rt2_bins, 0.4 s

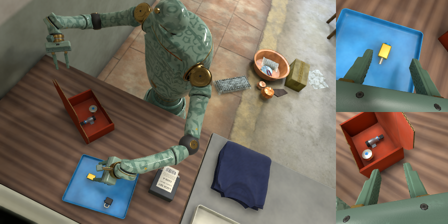R 579 -230 203, 25 71 -66, 94 -34 -1, 39. L 675 310 112, 42 -47 -77, -73 -68 1, 63. Base. Camera 746 609 1226, -41 -30 -86, -80 58 18

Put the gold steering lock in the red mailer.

0 128 128 128 128 128 128 164 136 130 106 129 127 123 109 128 128 128
